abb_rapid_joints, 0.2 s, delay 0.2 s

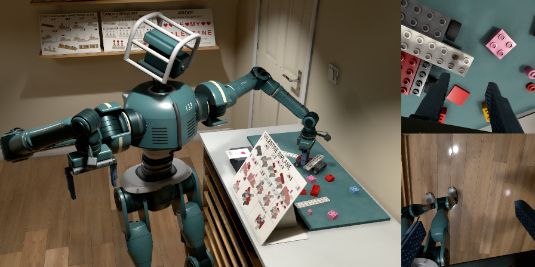R joints 131 80 -99 114 -69 115 -141, 331 -380 417, 0 0 -100, -2 -100 0, 110. L joints 78 113 -111 85 99 -58 -1, 154 670 94, 0 0 -100, 50 -87 0, 45. Torso joints 467. Base. Camera 1366 -686 1136, -75 48 -46, 53 85 1
T_ROB_R: MoveAbsJ [131.5,79.8,-99.3,113.7,-69.4,115.4,-141.0], vmax, fine, tool0;
T_ROB_R: g_MoveTo 110.0;
T_ROB_L: MoveAbsJ [77.6,113.3,-111.3,85.4,98.8,-58.1,-1.3], vmax, fine, tool0;
T_ROB_L: g_MoveTo 44.6;
Set_torso [467.4];
Set_base [0.0,0.0,0.0];

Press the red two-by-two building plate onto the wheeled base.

T_ROB_R: MoveAbsJ [131.4,79.9,-99.3,113.8,-69.5,115.4,-141.0], vmax, fine, tool0;
T_ROB_L: MoveAbsJ [77.1,107.2,-109.9,95.6,91.5,-57.3,33.7], vmax, fine, tool0;
